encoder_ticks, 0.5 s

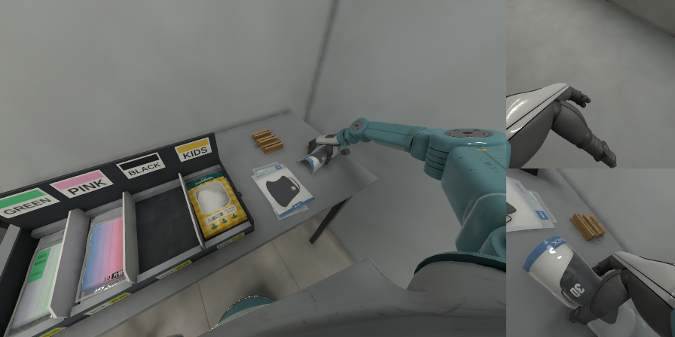R joints 73 60 -94 52 130 -35 -54, 555 -500 17, 2 1 -100, 93 37 2, 75, tips 16 2 125, 21 90 128, 4 95 126. L joints 140 62 -23 134 69 -115 136, 206 299 752, 83 -50 24, -45 -86 -24, 96, tips 15 12 123, 21 -106 124, 4 -106 125. Torso joints 341. Base. Head -20 48. Camera 130 -26 555, 63 -23 -74, -34 -94 0
2876,2729,975,2638,3525,1654,1437,75,16,2,125,21,90,128,4,95,126,3639,2754,1781,3577,2831,738,3594,96,15,12,123,21,-106,124,4,-106,125,341,0,0,2048,1821,2594

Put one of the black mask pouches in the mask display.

2879,2724,968,2629,3517,1646,1443,46,15,18,125,21,75,125,4,82,125,3639,2753,1780,3576,2830,738,3594,96,15,12,123,21,-106,124,4,-106,125,341,0,0,2048,1822,2595
